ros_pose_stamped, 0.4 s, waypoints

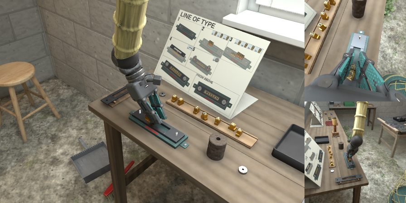R 703 -334 819, 8 -50 -86, -99 6 -12, 15. Base. Camera 150 -764 1416, 62 50 -61, 63 -77 0
pose: {position: {x: 0.7028, y: -0.3344, z: 0.8188}, orientation: {x: 0.648, y: -0.714, z: 0.220, w: 0.147}}
gripper: {position: 0.0149}
base: {forward: 0.0000, left: 0.0000, turn_left: 0.000}

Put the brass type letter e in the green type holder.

pose: {position: {x: 0.7052, y: -0.3328, z: 0.8134}, orientation: {x: 0.657, y: -0.708, z: 0.190, w: 0.178}}
gripper: {position: 0.0001}
